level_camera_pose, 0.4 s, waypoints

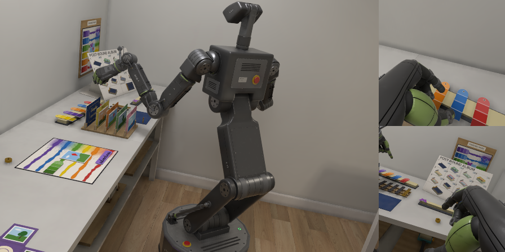R 178 504 2179, -48 82 -32, -88 -44 21, 50, tips 15 2 124, 15 91 125, 6 44 74, -10 40 66, -21 39 60. L -395 538 1871, -27 83 49, 87 -1 50, 19, tips 15 -23 124, 15 -70 125, 6 -43 75, -10 -40 66, -21 -39 59. Base. Camera 727, 6 36 93, 99 -16 0
R545626795452582468412456521050t500500500i500500500m500500500r500500500l500500500 L401635718473583549587499550019t500500500i500500500m500500500r500500500l500500500 B500500500

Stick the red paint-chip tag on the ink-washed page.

R545626794452582468412456521049t500501500i500501501m500500499 L401634717473583549587499549019m500500499 B514488495
